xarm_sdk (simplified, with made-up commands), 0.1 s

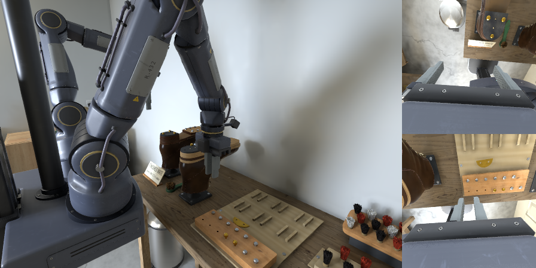R 363 -223 183, 0 1 -100, -1 -100 -1, 21. L 363 258 341, 0 0 -100, 0 -100 0, 110. Base. Camera -43 -671 473, 61 75 -27, 78 -63 0
right.set_servo_cartesian([363.1, -223.1, 183.2, -179.6, -0.1, -0.6])
right.set_gripper_position(159)
left.set_servo_cartesian([363.4, 257.6, 340.6, 179.9, 0.1, 0.0])
left.set_gripper_position(850)
base.move(0.0, 0.0, 0.0)

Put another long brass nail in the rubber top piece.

right.set_servo_cartesian([349.6, -263.8, 157.3, -179.8, -0.1, -0.6])
left.set_servo_cartesian([363.4, 257.6, 340.5, 180.0, 0.1, 0.0])
base.move(-0.2, -0.1, 0.0)
